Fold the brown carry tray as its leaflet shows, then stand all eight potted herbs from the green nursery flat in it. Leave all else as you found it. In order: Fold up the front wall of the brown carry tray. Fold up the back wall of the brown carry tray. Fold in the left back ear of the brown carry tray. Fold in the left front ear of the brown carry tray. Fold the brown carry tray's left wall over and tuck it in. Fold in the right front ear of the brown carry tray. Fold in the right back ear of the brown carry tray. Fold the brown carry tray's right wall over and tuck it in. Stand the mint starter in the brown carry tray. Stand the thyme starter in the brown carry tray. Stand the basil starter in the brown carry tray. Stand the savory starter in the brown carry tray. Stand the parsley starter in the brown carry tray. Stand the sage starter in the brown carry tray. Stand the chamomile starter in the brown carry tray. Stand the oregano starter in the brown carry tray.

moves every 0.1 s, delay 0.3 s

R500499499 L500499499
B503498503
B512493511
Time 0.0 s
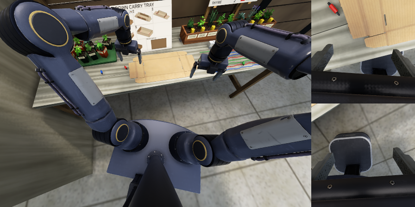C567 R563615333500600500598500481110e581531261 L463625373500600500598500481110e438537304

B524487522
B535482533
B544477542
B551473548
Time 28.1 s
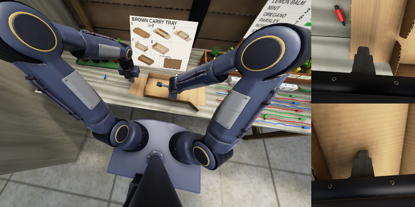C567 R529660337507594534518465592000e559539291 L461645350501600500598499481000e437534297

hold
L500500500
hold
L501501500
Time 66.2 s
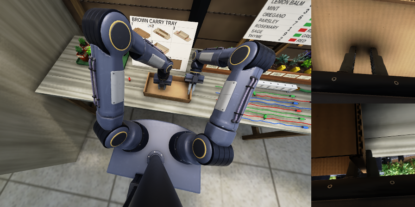C567 R558655330486569429598500481010e578565314 L512660345500600499598500482026e472543315

R500500501500501500500
R500495500500500500500 L499509498
R499485499503500500500e504488490 L500494499
R499475499507500499500 L500474499
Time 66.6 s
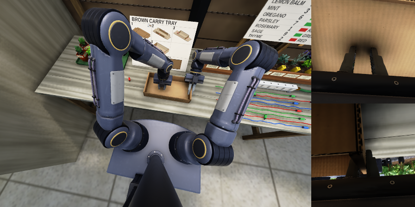C567 R558655330487571431598500481010e577563312 L512660345500600499598500482026e471543314

R500468498511501498500 L501455499
R501466497514500498500 L498449499
R510465494513500498500 L487453499501499500500
R520467491511500498500 L474462498502498500500
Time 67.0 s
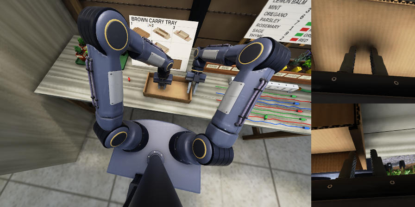C567 R558648329488577438598500481026e578553302 L512653343499600497598500482026e467539308

R532475487512500497500 L461473497503496500500
R540483483515500497500 L452482495503495500500
R543488482516500497500 L448487495504496501500
R544488482517500496500 L447487495504496501500
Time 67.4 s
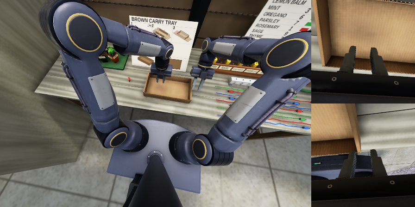C567 R564634327490588454598501480026e581541285 L505635344500600500599500484026e454532298

R545488482517500496500 L447486495504495501500
R543488482516500497500 L448486495504495501500
R544487482517500497500 L447487495504495501500
R540488483515500496500 L448487495504496500500
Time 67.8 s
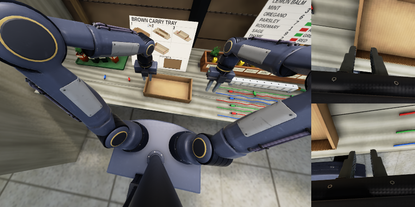C567 R580629320494596473598500480026e585534268 L486629342499600505599501490026e442530289

R526492489510500497500 L447487495504496500500
L449487495504495501500
L449487495504495501500
L447486495504495501500
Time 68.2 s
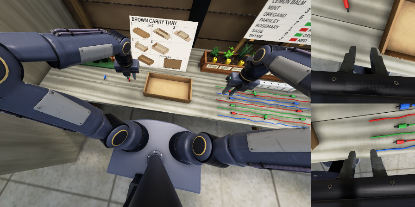C567 R598624313499600497598500481026e584531246 L464623341499599510600502497026e429530274

L448486495504496501500
R500500499 L447486495504495501500
L448486495504495501500
L448486495504495501500
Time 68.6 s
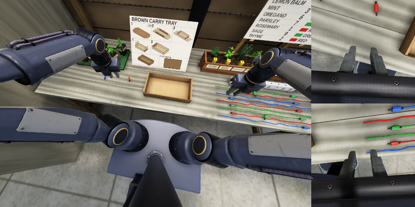C567 R601623313500600500598500481026e583531244 L442618339498599516600502504026e421533260

L448486495504496501500
L448487495504496501500
L447486495504495501500
L449486496504495500500e497503494
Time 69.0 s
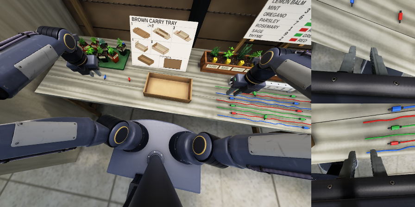C567 R601623313500600500598500481026e583531244 L420612337496597522599502511026e419535249

L449486496505495500500
L452487496504496501500
L469492496502497501500
L489497498
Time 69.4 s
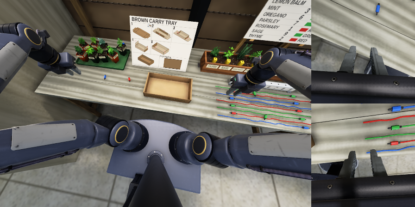C567 R601623313500600500598500481026e583531244 L397606336494596527598501518026e418536245

hold
hold
hold
hold
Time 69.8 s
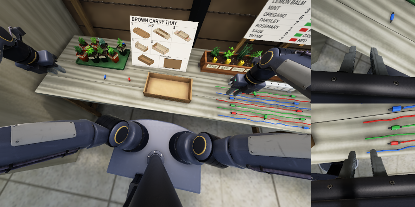C567 R601623313500600500598500481026e584531244 L384602335493595530598501521026e418536245

hold
R501500499
hold
hold
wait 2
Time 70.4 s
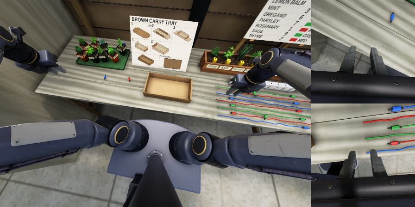C567 R601623312500600500598500481026e584531244 L384603335492595530598501522026e418536245

B500501499
B500502497
B500503496
B500504495
B500505493
B499506491
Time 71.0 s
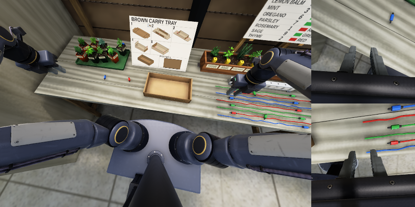C567 R601623312500600500598500481026e583531244 L384603335492595530598501522026e418536245

B499507491
L500499498 B500508490
B500508489
B500508487
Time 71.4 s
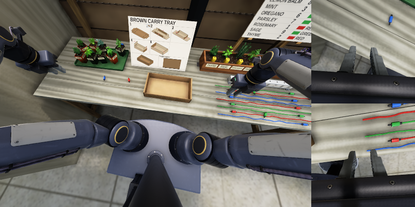C567 R601623312500600500598500481026e584531245 L384603335492595530598501522026e419536245

B500509486
B500510486
B499511486
B499511485
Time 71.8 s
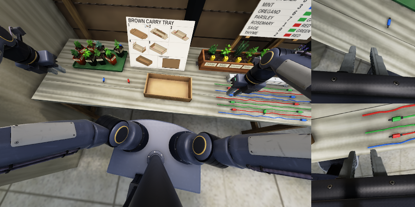C567 R601623312500600500598500481026e584531245 L384602334492595530598501522026e419536244

B500511484
B500511484
B500511485
B499510485
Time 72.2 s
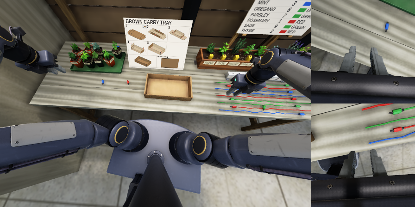C567 R601623313500600500598500481026e584531244 L384602334492595530598501522026e418536245

B499511485
B500511485
B500510486
B500509487
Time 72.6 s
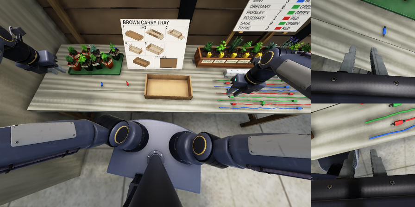C567 R601623312500600500598500481026e584531245 L384603334492595530598501522026e419536244

B499509488
B499508488
B500508489
B500507490
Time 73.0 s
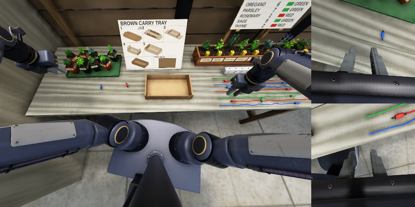C567 R601623312500600500598500481026e584531245 L384602334492595530598501522026e419536244

B500506491
B500505493
B500504494
B500503495
